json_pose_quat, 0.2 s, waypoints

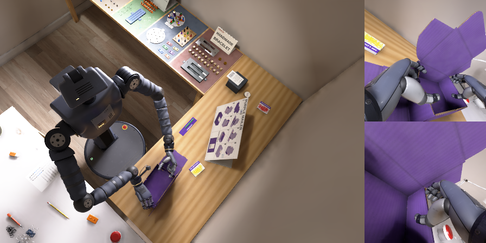R 539 -145 69, 34 -33 -88, 92 -8 39, 57, tips 19 14 124, 17 91 124, 3 80 125, -13 81 121, -28 83 109. L 506 57 66, 14 -98 -13, -99 -14 -1, 44, tips 27 -7 125, 19 -88 126, 6 -43 73, -10 -41 64, -21 -39 58. Base. Camera 630 -170 1683, -16 33 -93, 75 65 10
{"right": {"position": [0.539, -0.145, 0.069], "rotation": [0.244, 0.736, 0.632, 0.024], "gripper": 0.057, "thumb": [0.019, 0.014, 0.124], "index": [0.017, 0.091, 0.124], "middle": [0.003, 0.080, 0.125], "ring": [-0.013, 0.081, 0.121], "little": [-0.028, 0.083, 0.109]}, "left": {"position": [0.506, 0.057, 0.066], "rotation": [0.429, 0.566, -0.496, 0.499], "gripper": 0.044, "thumb": [0.027, -0.007, 0.125], "index": [0.019, -0.088, 0.126], "middle": [0.006, -0.043, 0.073], "ring": [-0.010, -0.041, 0.064], "little": [-0.021, -0.039, 0.058]}, "base": [0.000, 0.000, 0.000]}

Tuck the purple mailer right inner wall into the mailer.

{"right": {"position": [0.542, -0.144, 0.068], "rotation": [0.272, 0.740, 0.614, 0.040], "gripper": 0.053, "thumb": [0.015, 0.013, 0.124], "index": [0.021, 0.083, 0.126], "middle": [0.004, 0.080, 0.125], "ring": [-0.013, 0.081, 0.122]}, "left": {"position": [0.507, 0.060, 0.051], "rotation": [0.430, 0.573, -0.491, 0.495], "gripper": 0.049, "thumb": [0.015, -0.003, 0.124], "index": [0.015, -0.091, 0.125], "little": [-0.021, -0.040, 0.059]}}
